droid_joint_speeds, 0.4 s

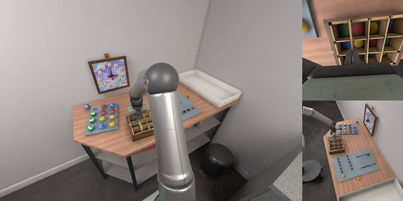R joints 16 30 9 105 -7 46 3, 540 -76 94, 0 0 -100, -12 -99 0, 3. Torso joints 531. Camera 8 109 704, 69 -37 -62, -47 -88 0

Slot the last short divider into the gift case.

[-0.03, 0.14, -0.03, 0.05, -0.03, -0.19, 0.03, 1.00, 0.000]
